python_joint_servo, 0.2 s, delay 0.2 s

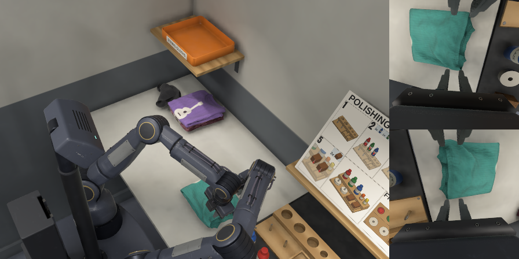R joints 20 42 49 81 -35 73 -148, 530 -123 104, 0 29 -96, 0 96 29, 22. L joints -34 56 30 71 -41 92 70, 400 -117 104, 0 25 -97, 0 -97 -25, 22. Torso joints 400. Base. Camera -163 -773 1404, 40 57 -72, 83 -55 3
right.servo_j([0.357, 0.735, 0.849, 1.406, -0.614, 1.277, -2.588])
right.gripper.move(0.022)
left.servo_j([-0.596, 0.982, 0.525, 1.236, -0.724, 1.609, 1.230])
left.gripper.move(0.022)
torso.move(0.400)
base.move(0.000, 0.000, 0.000)

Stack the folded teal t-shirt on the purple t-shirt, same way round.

right.servo_j([0.187, 0.746, 0.798, 1.339, -0.677, 1.368, -2.477])
right.gripper.move(0.034)
left.servo_j([-0.490, 0.847, 0.563, 1.365, -0.683, 1.525, 1.191])
left.gripper.move(0.034)
